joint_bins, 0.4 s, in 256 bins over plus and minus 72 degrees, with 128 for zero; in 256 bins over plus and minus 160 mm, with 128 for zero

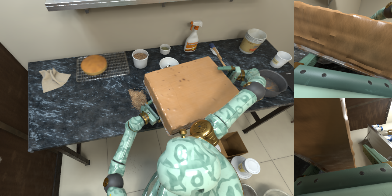R joints 59 118 -117 54 -80 -144 20, 165 -691 1062, 87 49 -9, 7 6 100, 110. L joints 63 -15 -70 76 -83 41 -71, 345 -337 998, -32 -95 -6, -95 32 -2, 110. Torso joints 258. Camera 189 89 1779, 29 -46 -84, -83 -56 2

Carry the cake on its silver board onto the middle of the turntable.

128 127 126 128 128 128 126 255 127 128 128 127 128 128 126 255 128
